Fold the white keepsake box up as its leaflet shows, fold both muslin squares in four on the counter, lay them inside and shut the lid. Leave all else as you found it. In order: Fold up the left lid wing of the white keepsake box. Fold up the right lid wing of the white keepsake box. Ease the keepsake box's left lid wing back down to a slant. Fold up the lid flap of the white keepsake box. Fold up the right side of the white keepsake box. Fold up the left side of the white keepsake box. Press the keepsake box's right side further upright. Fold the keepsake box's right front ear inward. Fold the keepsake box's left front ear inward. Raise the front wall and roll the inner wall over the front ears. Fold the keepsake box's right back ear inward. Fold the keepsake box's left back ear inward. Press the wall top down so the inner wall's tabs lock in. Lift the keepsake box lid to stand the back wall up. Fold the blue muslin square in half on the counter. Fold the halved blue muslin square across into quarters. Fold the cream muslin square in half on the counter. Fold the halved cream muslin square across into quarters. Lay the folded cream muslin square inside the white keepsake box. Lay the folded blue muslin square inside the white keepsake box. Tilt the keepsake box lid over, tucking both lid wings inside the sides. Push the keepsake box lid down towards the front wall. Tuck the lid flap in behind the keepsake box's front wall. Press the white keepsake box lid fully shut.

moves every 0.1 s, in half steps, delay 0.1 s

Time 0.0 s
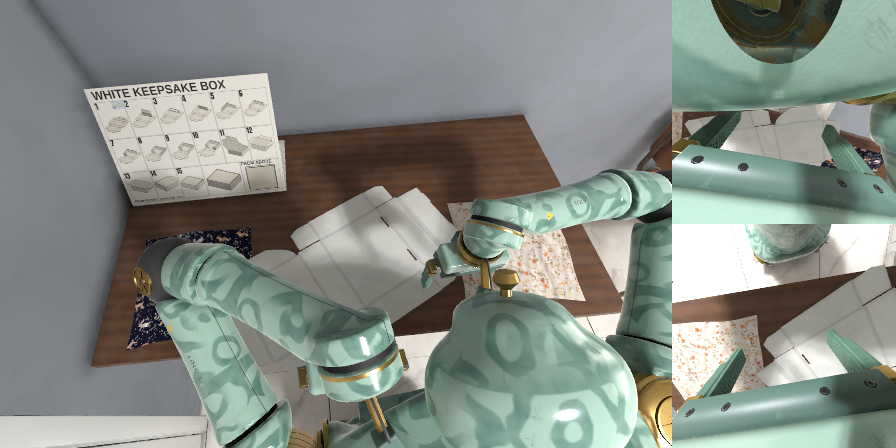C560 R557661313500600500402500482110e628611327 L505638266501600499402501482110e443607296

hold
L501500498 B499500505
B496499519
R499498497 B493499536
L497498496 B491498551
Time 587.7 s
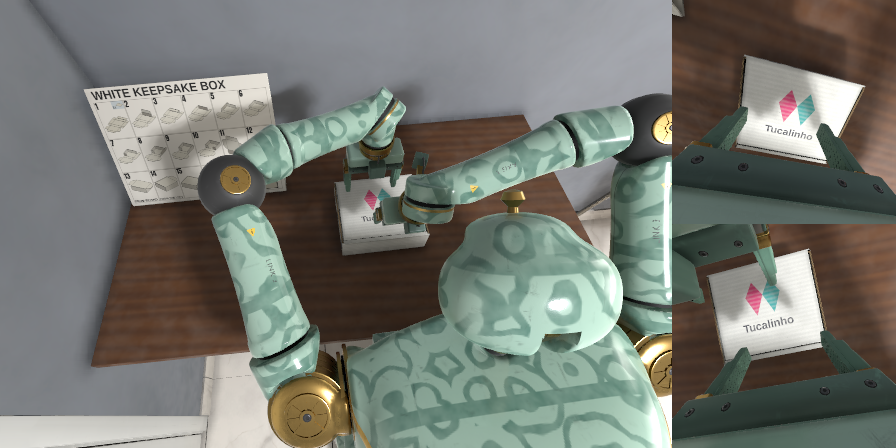C560 R533658348495591540599499513095e602583335 L517659370500600503599500513094e462596322

R522490504496500500503 L482488491502500501503
R533484510494500499500 L470482485
R543480512492500498503 L461478483502500501500
R549476513492502498500 L458476481
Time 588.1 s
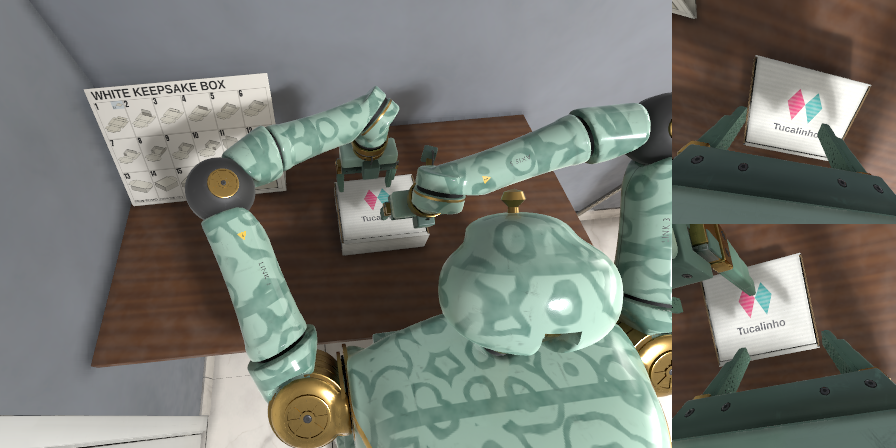C560 R538656350496593537599499513099e607583335 L513657368499600504599500513097e459594320

R549476513491502500500 L458478481502500501504
R549476513489500499500 L456476481
R549478513490500497504 L457476479
R548476515490500497500 L459476480502500501500
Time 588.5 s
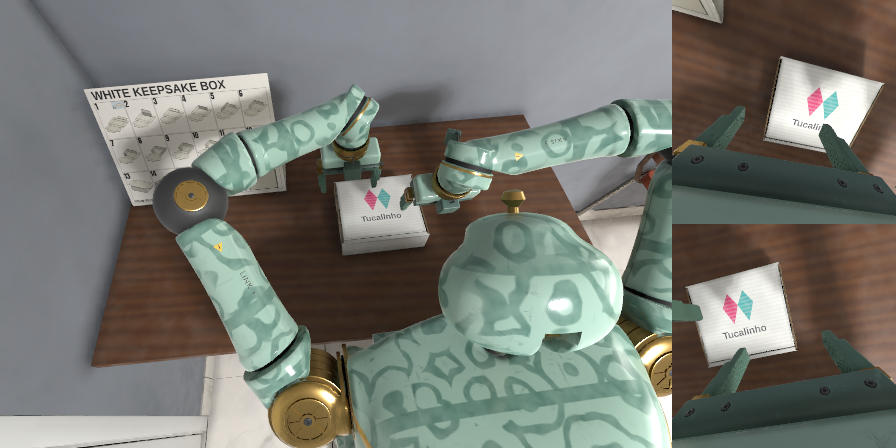C560 R548651353496595530599500513103e619583335 L503652365499600505599500513101e451592314

R548476515490500497500 L458478481502500501504
R548476515492500498500 L458476481
R549478513492502498504 L458476481502500501500
R549476513490502497500 L458476481
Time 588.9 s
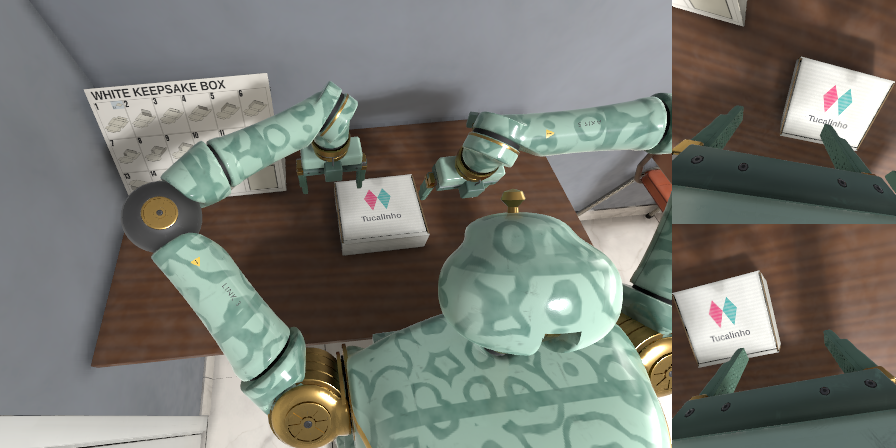C560 R558646357497597524599500513107e629583332 L494647361499600506599500513105e444590307

R549476513490500497500 L458476481502500501504
R548476515492500498500 L458478481
R549478513492500498500e535512493 L458478481e471508472
R539480511492500498500 L465480485e476512481
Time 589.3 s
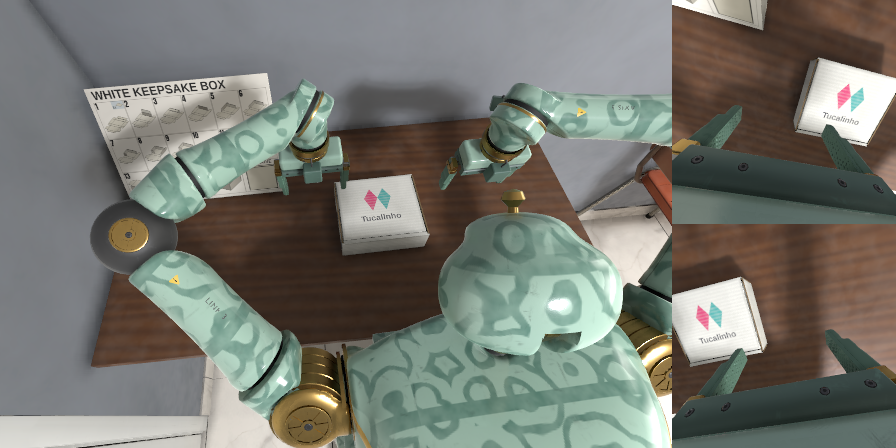C560 R569641360498598517599500513107e638584329 L485642357499600508599500513109e438590300

R528486507494500499500 L474486489502500501500e480512486
R513492504 L487492494
hold
hold
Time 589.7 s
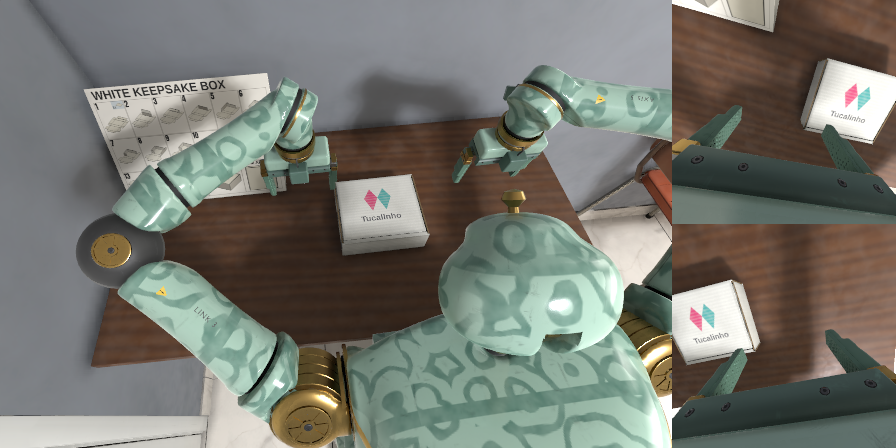C560 R574639361498599514599500513107e642586328 L481640355499600509599500513109e433592296

R501500498
hold
hold
hold
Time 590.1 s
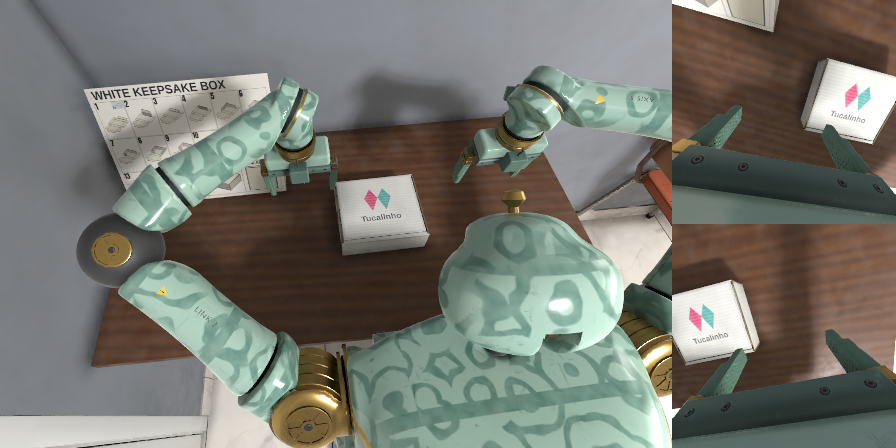C560 R574639361498599514599500513107e642586328 L481640355498600508599500513109e434592296

hold
hold
hold
hold
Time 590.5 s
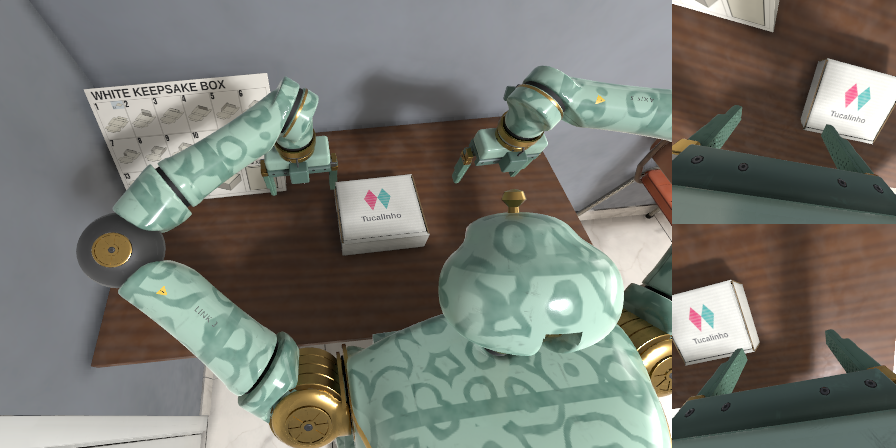C560 R574639361498599514599500513107e642586328 L481640355498600508599500513109e434592296

hold
hold
hold
hold
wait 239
done
